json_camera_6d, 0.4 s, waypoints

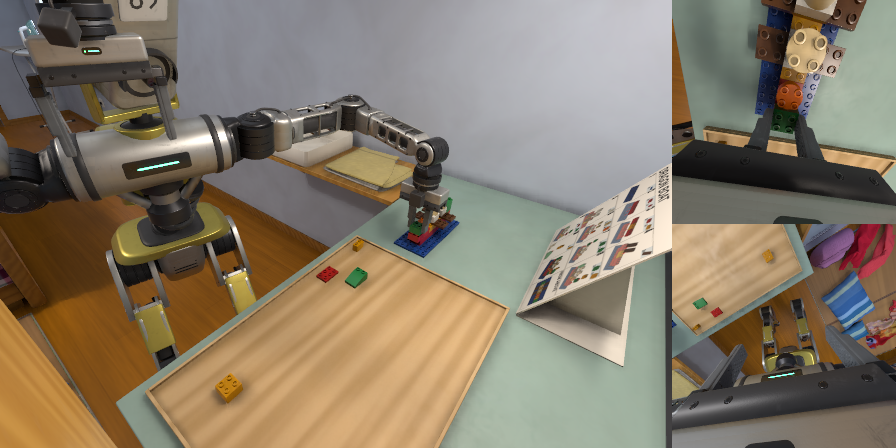R -289 -117 446, -1 83 56, -83 30 -47, 110. L 221 4 888, -2 83 56, 75 38 -54, 30. Base. Camera 563, 1 -83 -56
{"right": {"position": [-0.289, -0.117, 0.446], "rotation": [0.560, 0.466, -0.685, -0.828, 0.303, -0.471], "gripper": 0.110}, "left": {"position": [0.221, 0.004, 0.888], "rotation": [0.662, -0.408, 0.629, 0.749, 0.378, -0.544], "gripper": 0.030}, "base": [0.000, 0.000, 0.000]}

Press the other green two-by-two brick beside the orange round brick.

{"right": {"position": [-0.289, -0.117, 0.446], "rotation": [0.560, 0.466, -0.685, -0.828, 0.303, -0.471], "gripper": 0.110}, "left": {"position": [0.221, 0.015, 0.896], "rotation": [0.662, -0.408, 0.629, 0.750, 0.377, -0.544], "gripper": 0.000}, "base": [0.000, 0.000, 0.000]}
